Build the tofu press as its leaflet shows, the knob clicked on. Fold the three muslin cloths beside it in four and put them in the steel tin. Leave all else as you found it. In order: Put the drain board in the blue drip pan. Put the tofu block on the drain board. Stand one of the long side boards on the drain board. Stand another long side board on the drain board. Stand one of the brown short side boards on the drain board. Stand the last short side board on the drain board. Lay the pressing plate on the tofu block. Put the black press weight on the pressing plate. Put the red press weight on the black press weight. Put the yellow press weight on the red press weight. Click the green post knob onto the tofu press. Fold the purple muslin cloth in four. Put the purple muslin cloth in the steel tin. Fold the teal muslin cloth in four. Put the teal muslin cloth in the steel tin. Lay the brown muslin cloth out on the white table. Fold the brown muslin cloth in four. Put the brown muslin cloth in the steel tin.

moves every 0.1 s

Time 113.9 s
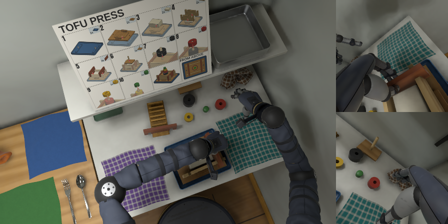C573 R576751329500600500466500594096t515488623i521606624m504606625r487607622l472604602e631750262 L552766290498600502410500457007t515466624i524444625m506443626r490457555l478458550e459707246

L500507499
L500507499
L500507500
L500507500
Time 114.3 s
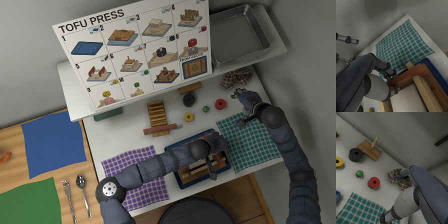C573 R576751329500600500466500594096t515488623i521606624m504606625r487607622l472604602e631750262 L552770290498600502410499457007t515466624i524444626m506443626r490457555l478458550e459709246

L500506500
L500505500
L500504500
hold
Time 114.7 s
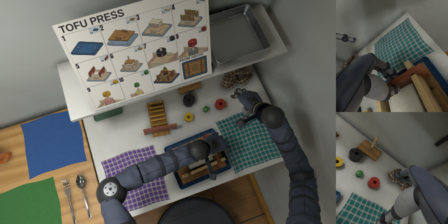C573 R576751329500600500466500594096t515488623i521606624m504606625r487607622l472604602e631750262 L552772290498600502410500457007t515466624i524444625m506443626r490457555l478458550e460710246

hold
hold
Lt501493498i499503499m500503498
Lt500501500i500501500m500501500
Lt500502500i500498500m500499500
Lt500503500i500497500m500497500
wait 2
